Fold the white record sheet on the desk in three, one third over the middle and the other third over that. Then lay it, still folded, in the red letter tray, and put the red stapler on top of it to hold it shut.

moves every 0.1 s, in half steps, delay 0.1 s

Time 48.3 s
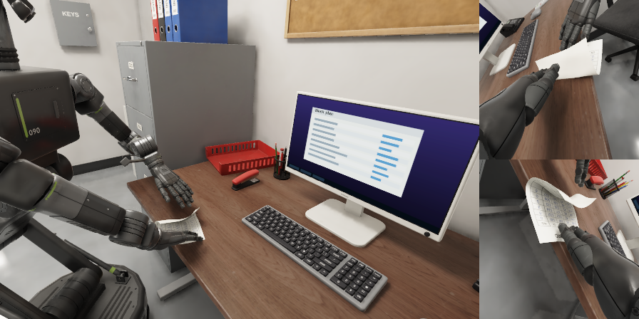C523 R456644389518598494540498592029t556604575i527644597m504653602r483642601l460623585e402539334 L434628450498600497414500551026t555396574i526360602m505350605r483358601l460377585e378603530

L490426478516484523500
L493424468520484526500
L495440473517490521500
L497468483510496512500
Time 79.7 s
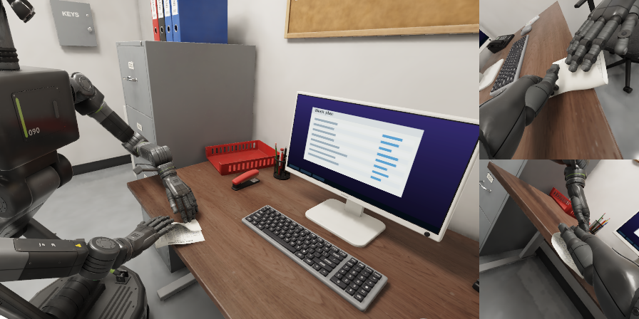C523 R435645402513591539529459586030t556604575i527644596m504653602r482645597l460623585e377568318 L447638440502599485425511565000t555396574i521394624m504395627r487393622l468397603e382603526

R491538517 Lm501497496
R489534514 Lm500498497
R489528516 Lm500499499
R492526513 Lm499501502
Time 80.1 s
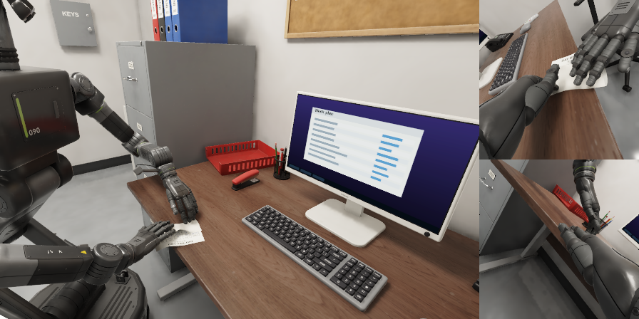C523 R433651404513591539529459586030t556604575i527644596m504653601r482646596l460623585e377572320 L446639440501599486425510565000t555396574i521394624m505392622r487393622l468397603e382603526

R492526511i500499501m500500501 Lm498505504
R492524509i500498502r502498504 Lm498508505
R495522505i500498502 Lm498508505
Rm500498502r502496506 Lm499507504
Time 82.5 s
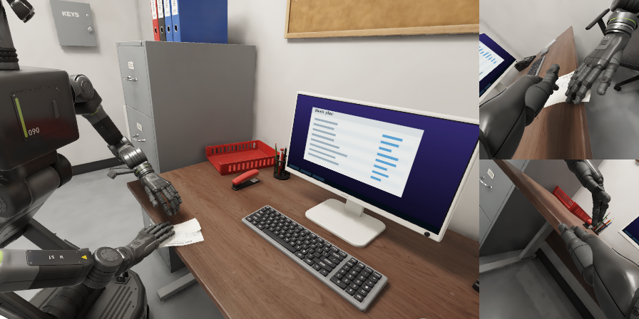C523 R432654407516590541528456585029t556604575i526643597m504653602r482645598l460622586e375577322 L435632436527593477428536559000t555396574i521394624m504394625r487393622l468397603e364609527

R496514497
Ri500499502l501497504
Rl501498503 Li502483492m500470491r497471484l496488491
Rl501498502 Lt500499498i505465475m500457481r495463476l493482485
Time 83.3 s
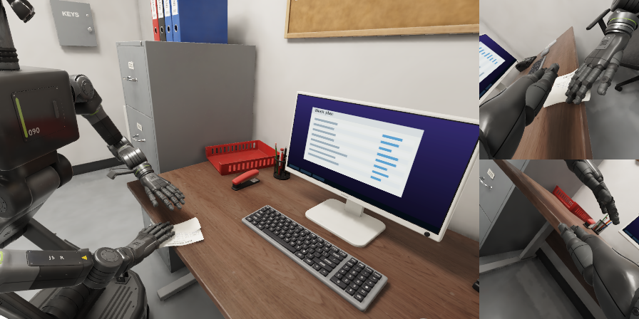C523 R432654407515590541528456585030t556604575i527644596m504654601r483645597l460622587e375577322 L435632436528593477428536560026t555395573i526359599m504349604r482356598l461379588e363609527

Ri500498503
Li500499499
Rm501494506
R496508497493500505500
R495496495491500505500r500495505l500500501
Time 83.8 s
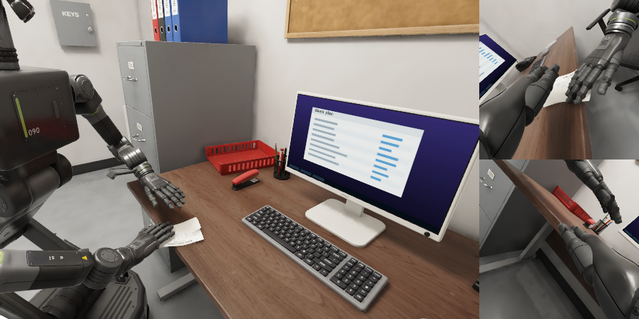C523 R432654407515590541528456585030t556604575i527644597m504654601r483645597l460622586e375577322 L435632436528593477428536560030t555396574i526357597m504346602r483355597l460378586e363609527

R495482491489500506500m501494507
R496466487482500507500l500500499
R497454485478498508500i500500499m501496504l500502497
R497444483474498510500i500501498m500500499r500502498l500501498
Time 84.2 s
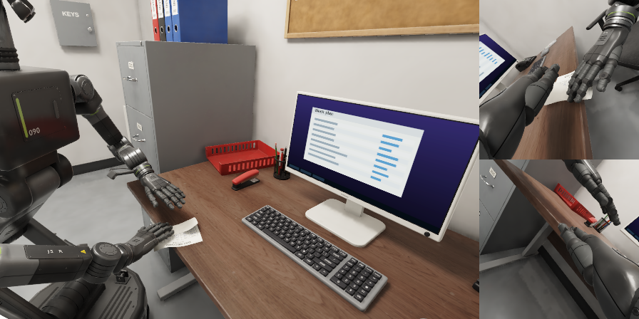C523 R431650405512593535530463588027t556604575i527642599m505649607r483641601l461621588e380567320 L435632436528593477428536560030t555396574i526357597m504346602r483355597l460378586e363609527

R498442475474500510500m499504495r500504496
R499440457475500506500m499505495
R499444437478498500500
R500450419481494495500
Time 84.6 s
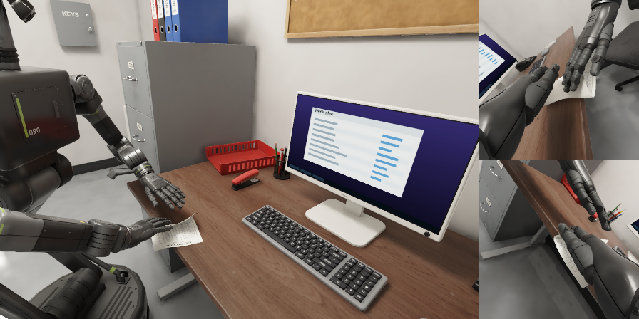C523 R431639397508598518531480593029t556604575i527643597m505653602r483644598l461621588e387544318 L435632436528593477428536560030t555396574i526357597m504346602r483355597l460378586e363609527

R501464413483492491500
R507480416486492489500
R512496423488492488500
R517510430490492488500
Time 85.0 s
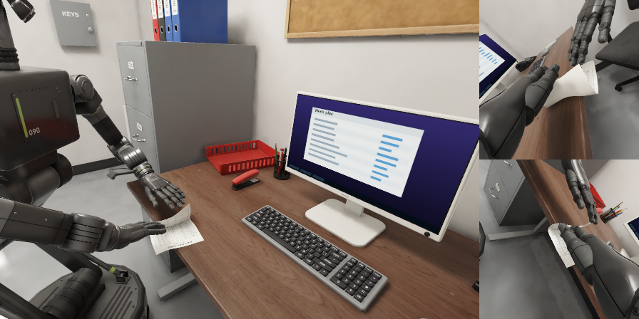C523 R432633380514599508526488596029t556604575i527643597m504653602r483645598l461621588e380536313 L435632436528593477428536560030t555396574i526357597m504346602r483355597l460378586e363609527

R520518432492492486500
R526532436495492485500
R526536444497492485500
R516526466
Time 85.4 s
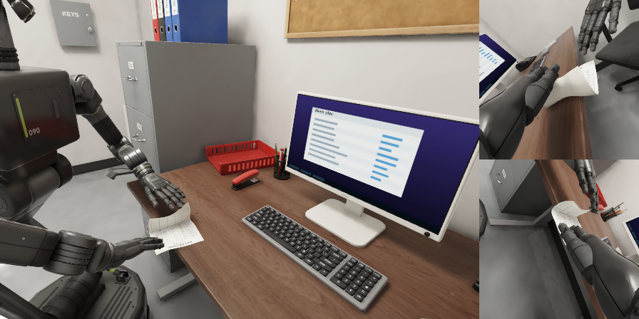C523 R437638367523597505519490598029t556604575i527643597m504653602r483645598l461621588e375543309 L435632436528593477428536560030t555396574i526357597m504346602r483355597l460378586e363609527

R506508487
R500498500498500500500
hold
hold
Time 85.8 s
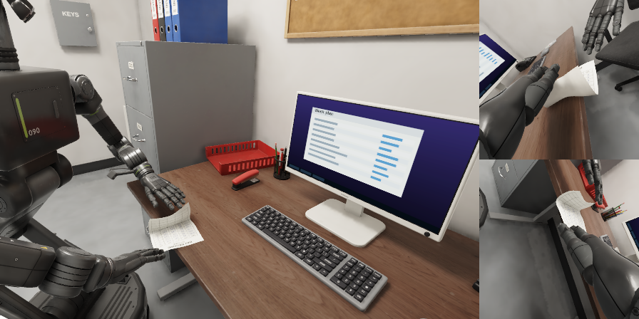C523 R438640364525597505517491598029t556604575i527643597m504653602r483645598l461621588e374544309 L435632436528593477428536560030t555396574i526357597m504346602r483355597l460378586e363609527

R503498505
R515492517499500504500
R529486532499500508500 L498498502
R539484544500502510500 L496498501500498500500
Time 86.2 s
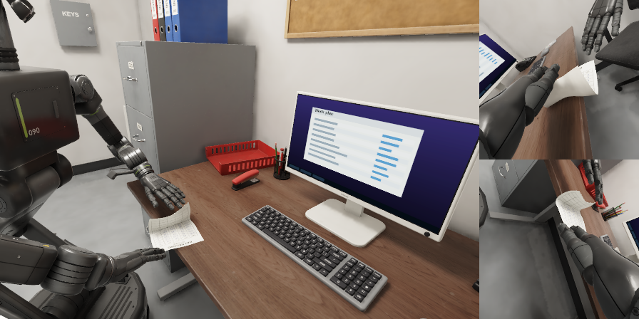C523 R440639366524597504517491598029t556604575i527643597m504653602r483645598l461621588e378543312 L435632436528593477428536560030t555396574i526357597m504346602r483355597l460378586e363609527

R545488547500502510500 L495498503500496500500
R551494556500502510500 L493498507
R554498562498502510500 L490498510500496500500
R554504564498502510500 L485498516502496502500
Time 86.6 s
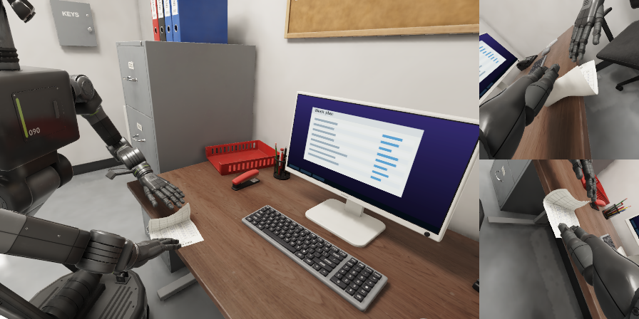C523 R449638375517599504519493598029t556604575i527643597m504653602r483645598l461621588e390542321 L434632436528593478427536558030t555396574i526357597m504346602r483355597l460378586e361609527

R545510557498502510500 L481498517501496504500
R529520540501500508500 L480498519504496503500
R516528523501500504500 L480498519504496503500
R505530509 L479498515503496505500
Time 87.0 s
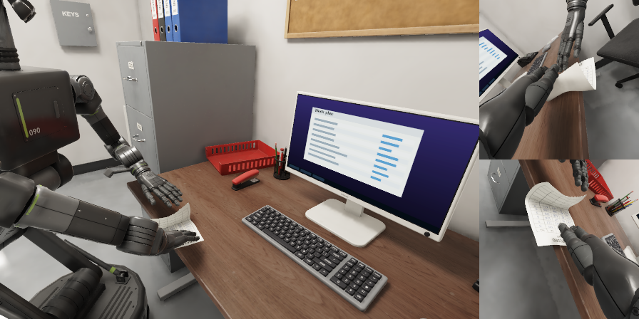C523 R457641385510599503520495598029t556604575i527643597m504653602r483645598l461621588e399546330 L430632440527594480425533557030t555396574i526357597m504346602r483355597l460378586e358609529

R500526502500500500500 L482498509
R498520500 L485500503503496505500
R498518500 L488504500
R500512500 L488508498503496505500
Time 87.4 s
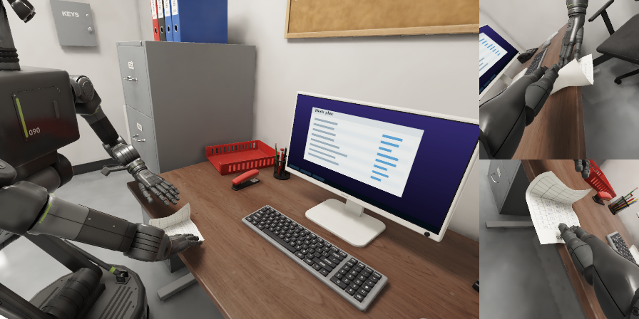C523 R457645386510599504520494598031t556604575i526644596m504656599r483645598l461621588e399550332 L427632442525595483422530555030t555396574i526357597m504346602r483355597l460378586e356609529

R502510500m500496505 L490510498503496505500
R504506503i500499502m500495506 L492514499503496505500
R507506505i500498503m500494507 L492518499503496505500
R511506506m500493508 L494520497
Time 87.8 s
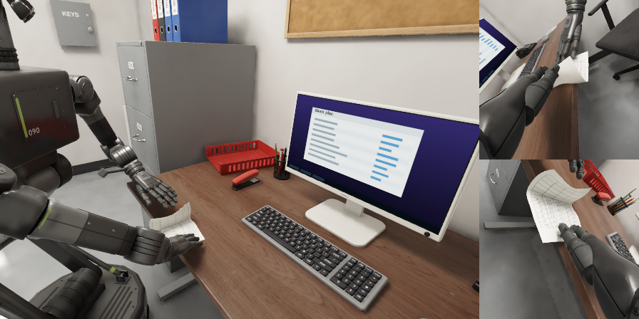C523 R458646386510599506520492598032t556604575i527645595m504657598r483645598l461621588e399551332 L425634441522596485420527554030t555396574i526357597m504346602r483355597l460378586e354610527

R511506506i500497503m500493508 L494518497501496504500
R508506503i499497503m500493508 L496512497502498502500
Ri499498503m499492508
Rm499492509
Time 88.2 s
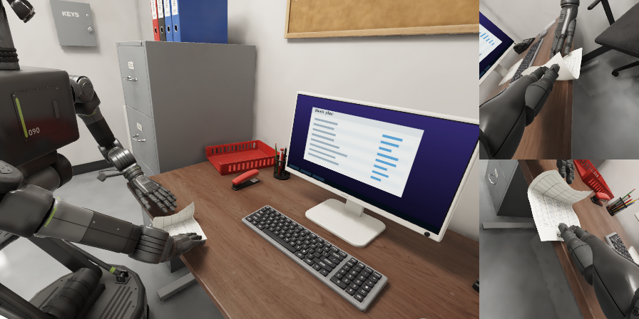C523 R460646388510599506520492598031t556604575i528644596m505655599r483645598l461621588e400552334 L424638441521597487418524553030t555396574i526357597m504346602r483355597l460378586e353611526

Ri498498503
Rm499492509
Rm499492509
Rm499491509
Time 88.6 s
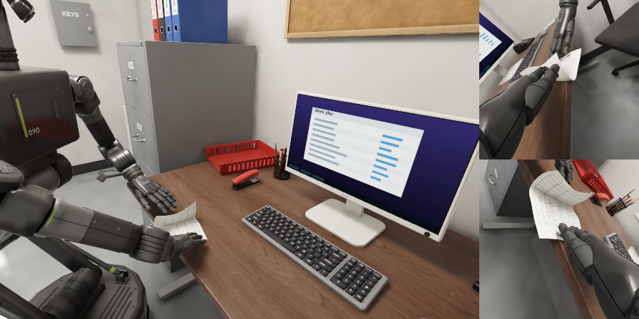C523 R460646388511599507519491598030t556604575i527643597m504654601r483645598l461621588e400552334 L424637441521597487419524553030t555396574i526357597m504346602r483355597l460378586e353611526

Ri498498502m499491510 L502498500
hold
Rm500491510
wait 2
Ri499499501m499490510 L505500493497498506500
Ri500499501 L511500484496498509500
L514500478494500511500
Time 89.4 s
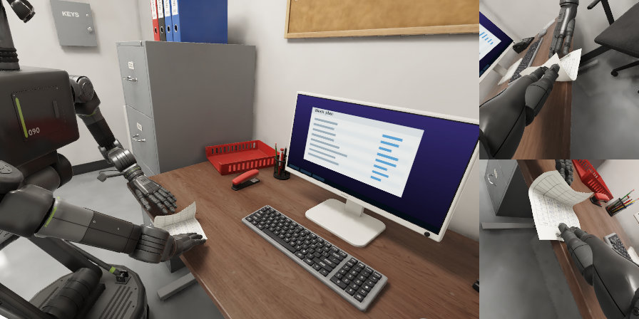C523 R460646388511599507520491598030t556604575i526643598m504654601r483645598l461621588e400552333 L425638439518597486417523552030t555396574i526357597m504346602r483355597l460378586e355612524

Ri500499500 L514500476495500507500
Rm499490510 L515504474495500505500
Rm499489511 L515506472496500501500
L515510472
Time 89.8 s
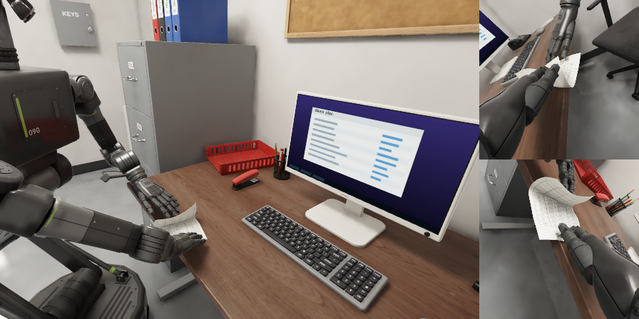C523 R460646388511599507520491598029t556604575i526642597m505654601r483645598l461621588e400552333 L427638434514597482417521551030t555396574i526357597m504346602r483355597l460378586e358613519

L513512472496500497500
L515518472497500493500
Ri501500500 L515522474496500489500
Ri501501500m499488512 L514528478495500485500
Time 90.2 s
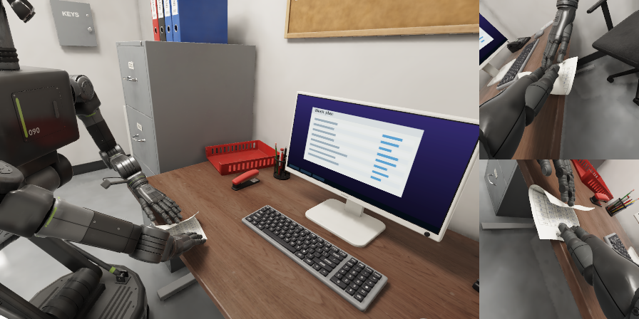C523 R460646388511599507520491598029t556604575i526642597m505654601r483645598l461621588e400552333 L430642428518596481418525551030t555396574i526357597m504346602r483355597l460378586e358615515

L513530482495498483500
Ri500501500 L510532490497496483500e474508485
L507528493499496484500
R499510496 L502518498500498488500
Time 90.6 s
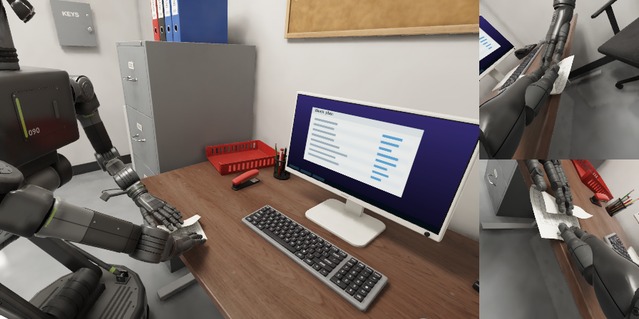C523 R460646388511599507520491598030t556604575i527644597m505654601r483645598l461621588e400552333 L433648426529593479420536549030t555396574i526357597m504346602r483355597l460378586e354616511

Ri500500499
Ri500501499m499487513
Ri500500499
Ri500499501
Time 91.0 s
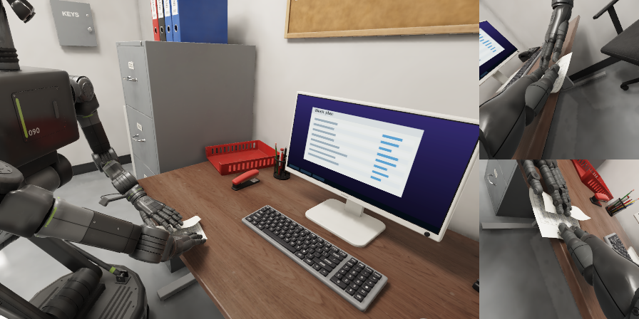C523 R460646388511599507519491598030t556604575i527643597m505654601r483645598l461621588e400552333 L433649426531593479421538548030t555396574i526357597m504346602r483355597l460378586e352616511

Ri500499501m498487513
L502506500500500498500
L506518503499502494500
Rm498486513 L505526505497502491500
L503528509
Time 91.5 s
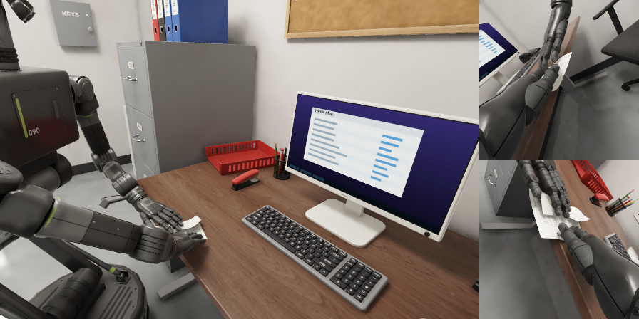C523 R460646388511599507519491598030t556604575i527643597m504654601r483645598l461621588e400552333 L434651426534591478423541549030t555396574i526357597m504346602r483355597l460378586e351616511

L499524508499500496500
L497520508
R499502496 L497518506500500500500
R499488496 L497514506m501502502r499501502
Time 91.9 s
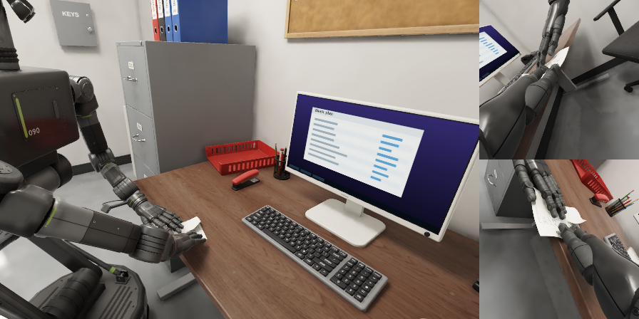C523 R460645388511599507519491598029t556604575i527643597m504653602r483645598l461621588e400552333 L434655427537590477424543549032t555396574i526355594m504344599r483353595l460377585e348617511

R498476487494500501500m499487512 L497512506r499502503
R497478481494500497500 Li500503504m500504505r499503504
Rm500496504 Li500504505r499502503
Rm501500500 Li500505506m500505506r499503503
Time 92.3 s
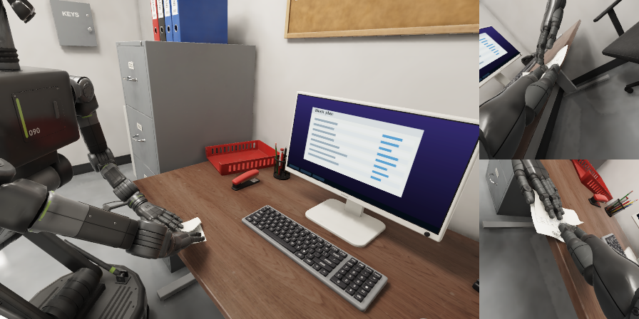C523 R460642386512599505519493598023t556604575i527643597m503641613r483645598l461621588e399548332 L434655427538590476425544549032t555396574i527354594m505344599r483353595l460377585e348617511

Rm501506495
R500498502500500500500m501507494 L500500502500500500500i500505506m500506506
Rm501509491 Lr499502501
Rm501506493 L500502502i500504505m500504505r499501500
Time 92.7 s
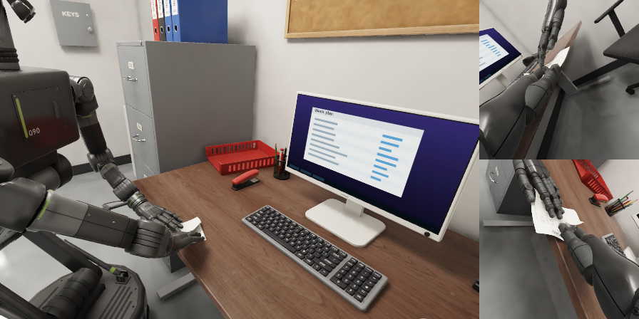C523 R460642386512599504519493598027t556604575i527643597m504649607r483645598l461621587e399547331 L434654427539589476426546548029t555396574i526357598m504348603r482356599l460377585e347617511

Rm500504495l499502497 Lr499501499
Rm500502498 Lr499500498
R498498498 Li501502502m500502502r499499496
R489492484498500498500l500502498 L498510502503500507500r499497494
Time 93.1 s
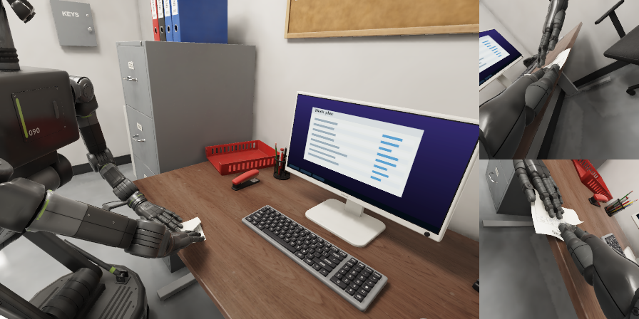C523 R460642386512599504519493598029t556604575i527643597m504653602r483645598l460621588e399547331 L434654427539589475426546548029t555396574i526358598m504348604r482356600l460377585e347617511

R474484463499498494500 L497512504505500509500m500502501r500497495
R459484446500496490500l500502497 L497514504505500509500i501503502r501500500
R448492436502496490500 L497516504505500509500m499503503
R444500437502496490500 L497514504505500509500i500504504
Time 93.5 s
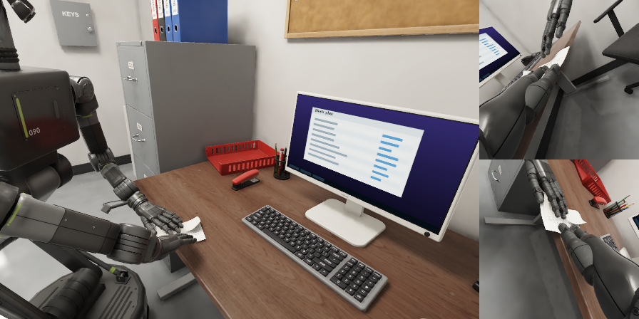C523 R453639376518598505517492598029t556604575i527643597m504653602r483645598l461622587e391545321 L434655427537590476425544549031t555396574i527355595m505345600r482354595l460377585e348616511

R447502444500498490500 L497514504i500505505m499505506r500501503
R457506458499498492500l499502498 Li500505506
R467510470499500494500 Li500506507m499506507r501503504
R477518482499500496500l499502497 Lr501502502
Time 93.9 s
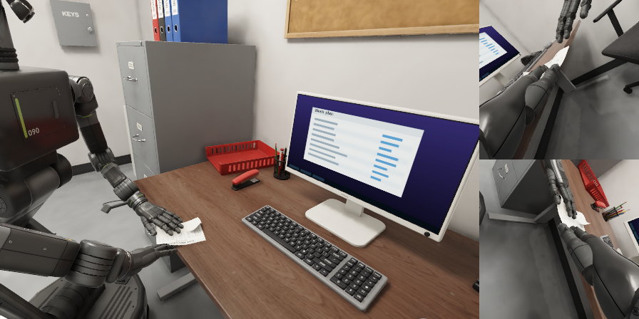C523 R444640367524597505515491598029t556604575i527643597m504653602r483645598l460623586e380546313 L433655427537590476425544549031t555396574i527355594m505345600r482353595l460377585e348616511

R482524489499500496500l500502498 Li500506508m499506508r501502502
R489534496499500496500l500500499 Li500506508m499507508r501504504
R495540503499500494500l500499501 Li500507508
R500540512499500492500l500499501 Lm499507507r501504504
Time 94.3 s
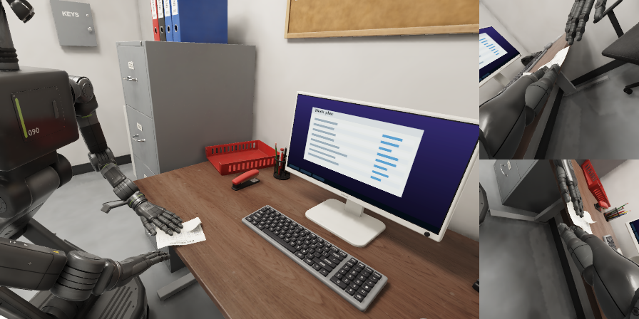C523 R441647365527596504515491598029t556604575i527643597m504653602r483645598l460623585e377550312 L433654427537590475425545549031t555396574i527356596m504346601r482354596l460377585e348616511

R501534518499502494500 Lm499507507r501503504
R495524526 Li501507507
R492514533 Lm499507508
R489506541500498498500 Lr500504504
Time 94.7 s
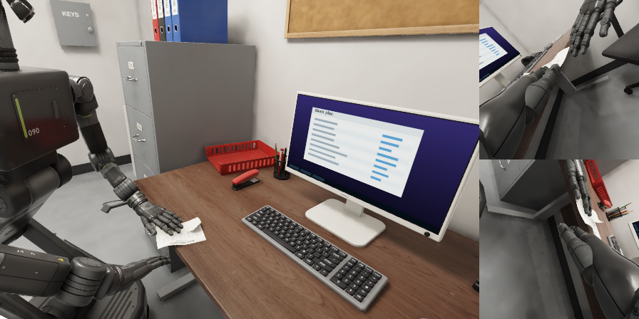C523 R440652370530595504516491598029t556604575i527643597m504653602r483645598l460623585e378555313 L434654427537589475425545549030t555396574i527356596m504346601r483354597l460377585e348616511

R492498543504498499500
R496490534509500504500 Li500507507r500504504
R502482521515500509500 Lm499507507
R506478513518498515500 Lm499508507
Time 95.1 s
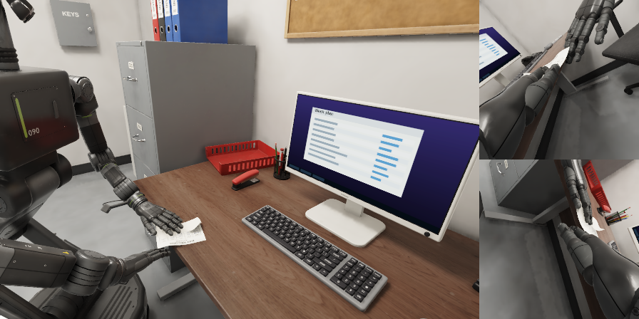C523 R439651377528596509515486598029t556604575i527643597m504653602r483645598l460623585e379556314 L434654427537589475425545549030t555396574i527356596m504346602r482355597l460377585e348616511

R508478512521496520500
R519486518524494523500
R529496521524492525500 Li501507507r500503504
R540500525520492522500 Lm500507508
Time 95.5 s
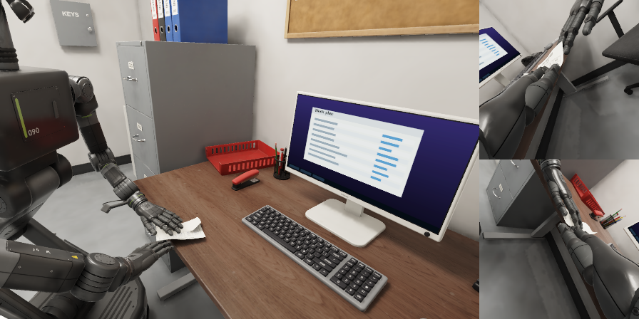C523 R441648379516596523515475596029t556604575i527643597m504653602r483645598l460623585e380557316 L434654427537589475425545549030t555396574i527357597m504347601r482355597l460377585e348616511

R546498526515494517500
R543494530508498510500
R537492533 Lr500504504
R530490536
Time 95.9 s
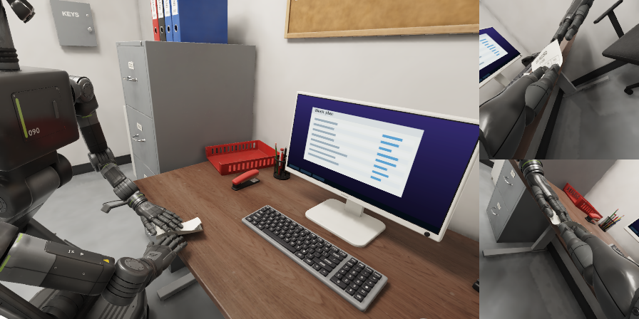C523 R448647385505595532514467593029t556604575i527643597m504653602r483645598l460623585e389563325 L434654427538589475425545549030t555396574i527357597m504347602r483355597l460377585e348616511

R528490537
R520494526
hold
hold
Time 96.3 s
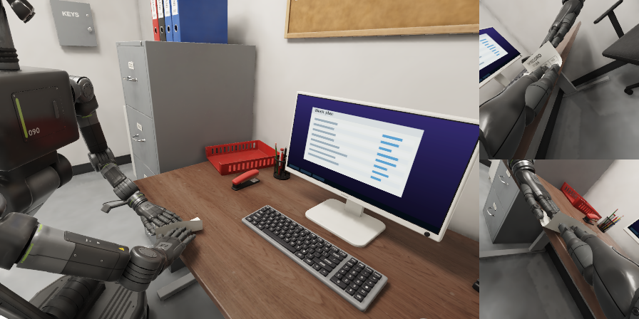C523 R453646391505595532515468594029t556604575i527643597m504653602r483645598l460623585e393563330 L434654427538589475425545549030t555396574i527357597m504347602r483355597l460377585e348616511

hold
hold
hold
R492492511498500502500
R484486520496500501500 Li500506507
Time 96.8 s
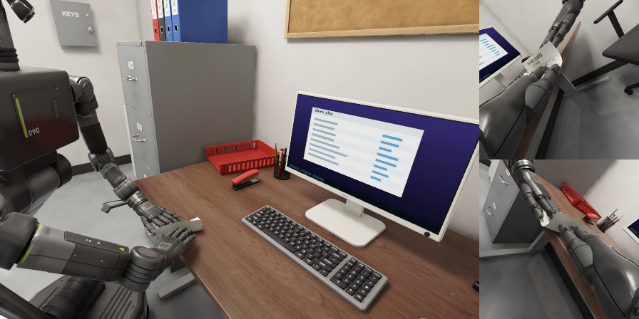C523 R453646391505595532515468594029t556604575i527643597m504653602r483645598l460623585e393562329 L434654427538589475425545549030t555396574i527357597m504347602r483355597l460377585e348616511

R486480524492500501500
R494482521487500502500 Lm500507507
R504480523481498503500
R512478526477498504500
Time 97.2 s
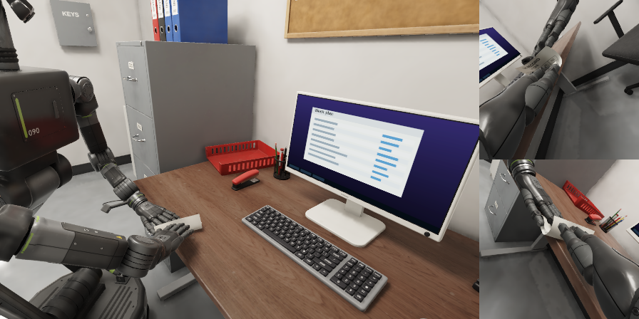C523 R450643394505596527515473595029t556604575i527643597m504653603r483645598l460623585e394558328 L433654427538589475425545549030t555396574i527356597m504347602r482355597l460377585e348616511

R522480526475498506500
R530482524474500508500
R535486518474500508500m500501499
R536490515475500506500
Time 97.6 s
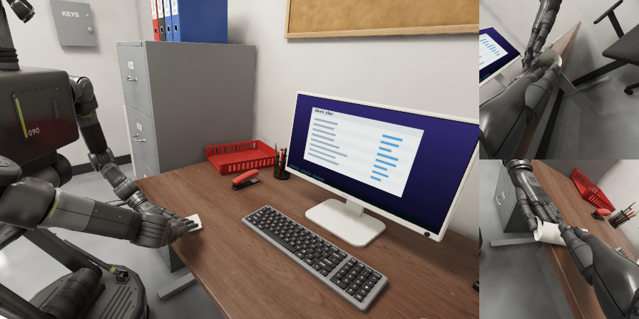C523 R454639398500600510515490598029t556604575i527643597m504653602r483645598l460623585e404546338 L434654427537589475425545549030t555396574i527357597m504347602r482355597l460377585e348616511

R528500511477500504500
R521508508479500502500m500499501 Lm500506508
R511516504483500503500
R506520501e507512518
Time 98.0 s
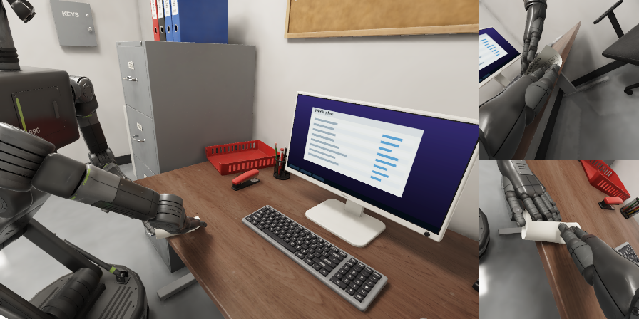C523 R460639400498600494515506599030t556604575i527643597m505654602r483645597l460623585e409542347 L434654427538589475425545549030t555396574i527356597m504346602r482355597l460377585e348616511

R502522500496500501500r499500500e499524504
R500524500 Lm500507507
Ri499499501
R498516502m498497504 Li501507506m501506506
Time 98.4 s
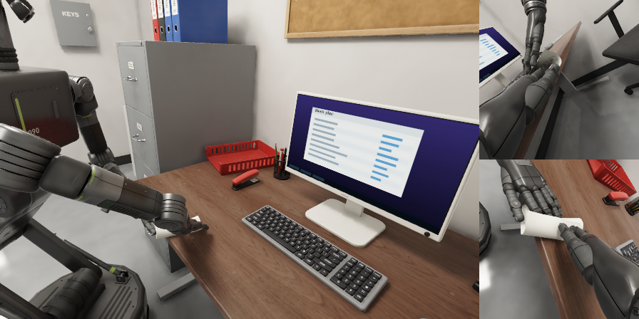C523 R460642399498600494515507599031t556604575i527644596m506656598r482645597l460623585e409546347 L433654427538589475425545548030t555396574i526357597m504347602r482355598l460377585e348616511

Rm497495506
hold
Rm497494507
Ri500499501m497494507 L498512502
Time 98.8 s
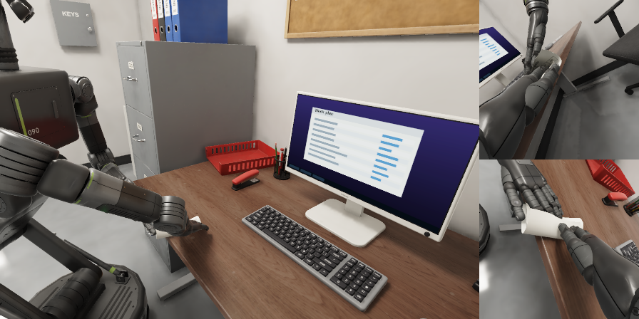C523 R460642400498600495515505599031t556604575i526644596m506656599r482645597l460623585e408546346 L433654427538589475425545548030t555396574i526357597m504346602r483355597l460377585e348616511

R500512502493500503500m496493508 L498504502i501506507
L495498505
R498514502495500503500m496493509 L488496510m501506505
R498518502500500502500m496492509 L479498517r500501502
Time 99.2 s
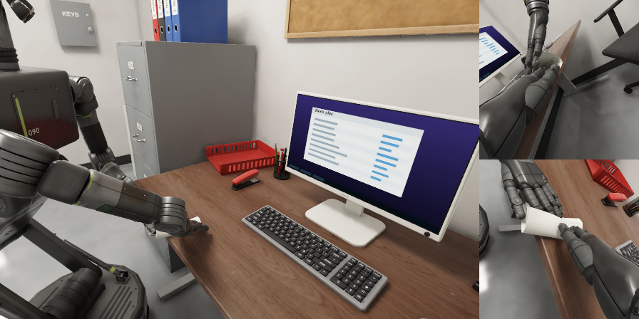C523 R460642400498600496515505599030t556604575i526643597m506656599r482645597l460623585e408546346 L433653427536590476424543549028t555396574i526359599m504348604r482357600l460377585e348616512

R498526502508502499500m496491510 L468500523i502503503m501504503
R497536504519502497500i500501500m495490510 L462502530i502502502m501502502r500499498
R498544502525502494500 L460502531i502501501r500498497
R500546502528502493500m495490510 L462496530i501500500
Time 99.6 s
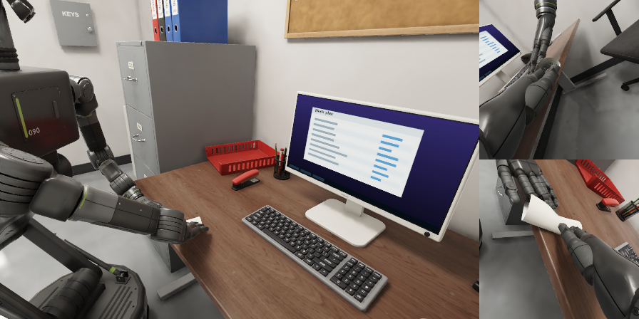C523 R460646401501599511515489598031t556604575i526644597m505655600r482645597l460623585e404557342 L426652433535591477424542549027t555396574i528360600m505350605r482356600l460377585e343614518

R500544502528502493500i500500499 L467486525503500505500m500501501r500498497
R501540504524502492500i501501498m496489511 L476470520505500507500i499498498m500500501
R502536502519504493500i501499500m496489511 L486454512506500511500i499497497m500499500r500497497
R502530502513504494500i501498502m497489512 L494446501508500512500i499497497m499498498
